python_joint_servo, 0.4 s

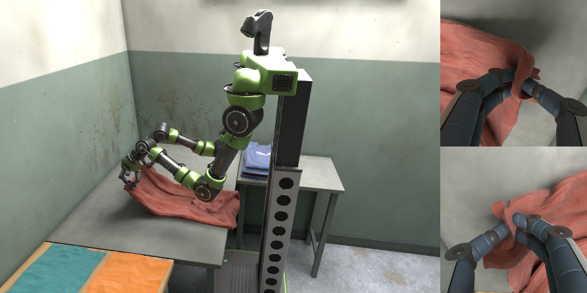R joints -16 13 106 -17 -75 -158, 600 -108 981, 13 0 -99, -98 13 -12, 2, tips 0 -14 146, 12 6 147, -12 5 146. L joints -19 16 101 -18 -74 -157, 617 79 979, 12 0 -99, 99 10 12, 2, tips 0 17 144, 12 -3 145, -12 -1 146. Torso joints 678. Base. Camera 65 1120 1760, 10 -88 -46, -99 -12 2
right.servo_j([-0.282, 0.220, 1.856, -0.297, -1.302, -2.762])
right.gripper.move(0.002)
right.move_thumb(0.000, -0.014, 0.146)
right.move_index(0.012, 0.006, 0.147)
right.move_middle(-0.012, 0.005, 0.146)
left.servo_j([-0.330, 0.281, 1.766, -0.317, -1.283, -2.739])
left.gripper.move(0.002)
left.move_thumb(0.000, 0.017, 0.144)
left.move_index(0.012, -0.003, 0.145)
left.move_middle(-0.012, -0.001, 0.146)
torso.move(0.678)
base.move(0.000, 0.000, 0.000)

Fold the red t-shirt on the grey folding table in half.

right.servo_j([-0.293, 0.199, 1.933, -0.308, -1.344, -2.770])
right.gripper.move(0.000)
right.move_thumb(0.000, 0.018, 0.127)
right.move_index(0.012, -0.019, 0.133)
right.move_middle(-0.012, -0.019, 0.132)
left.servo_j([-0.341, 0.261, 1.846, -0.323, -1.333, -2.748])
left.gripper.move(0.000)
left.move_thumb(0.000, -0.010, 0.130)
left.move_index(0.012, 0.019, 0.133)
left.move_middle(-0.012, 0.021, 0.133)
